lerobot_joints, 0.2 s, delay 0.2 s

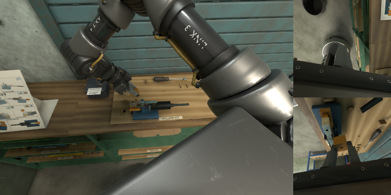R joints 119 -7 -135 98 -75 35 102, 471 -175 165, -15 -54 -83, 96 -27 1, 26. L joints 125 52 -121 125 -76 16 17, 429 359 192, 0 0 -100, 63 -78 0, 0. Torso joints 754. Base. Head -30 52. Camera 115 -36 593, 54 -31 -79, -50 -87 0
{"right_j1.pos": 118.9, "right_j2.pos": -7.1, "right_j3.pos": -134.5, "right_j4.pos": 97.9, "right_j5.pos": -75.2, "right_j6.pos": 34.6, "right_j7.pos": 101.7, "right_grip.pos": 24, "left_j1.pos": 125.0, "left_j2.pos": 52.4, "left_j3.pos": -121.2, "left_j4.pos": 124.7, "left_j5.pos": -76.1, "left_j6.pos": 15.5, "left_j7.pos": 17.3, "left_grip.pos": 0, "t1.pos": 753.9, "forward.pos": 0.0, "left.pos": 0.0, "turn_left.pos": 0.0, "pan.pos": -29.9, "tilt.pos": 51.9}

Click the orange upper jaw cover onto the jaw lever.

{"right_j1.pos": 118.7, "right_j2.pos": -10.5, "right_j3.pos": -135.4, "right_j4.pos": 96.2, "right_j5.pos": -72.9, "right_j6.pos": 42.5, "right_j7.pos": 111.6, "right_grip.pos": 0, "left_j1.pos": 125.1, "left_j2.pos": 52.4, "left_j3.pos": -121.2, "left_j4.pos": 124.7, "left_j5.pos": -76.2, "left_j6.pos": 15.7, "left_j7.pos": 17.2, "left_grip.pos": 0, "t1.pos": 753.0, "forward.pos": 0.0, "left.pos": 0.0, "turn_left.pos": 0.0, "pan.pos": -29.9, "tilt.pos": 51.8}
